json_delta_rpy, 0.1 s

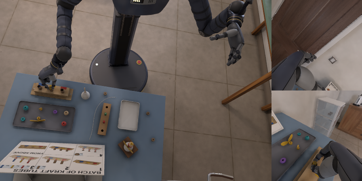R 368 -482 70, 42 3 -91, 0 -100 -3, 2, tips 15 34 125, 16 56 126, 7 45 64, -10 42 57, -22 42 52. L 456 249 535, 48 -87 -12, -87 -49 5, 96, tips 15 12 123, 21 -106 124, 4 -106 125, -13 -107 122, -28 -104 102. Camera 849 -274 1194, -35 21 -92, 14 98 17

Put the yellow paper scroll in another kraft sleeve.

{"right": {"position": {"x": 0.0, "y": 0.0, "z": 0.8}, "grip": 0.00, "thumb": {"thumb_x": -0.4, "thumb_y": -4.0, "thumb_z": 1.6}, "index": {"index_x": -0.7, "index_y": 4.8, "index_z": 2.0}}}
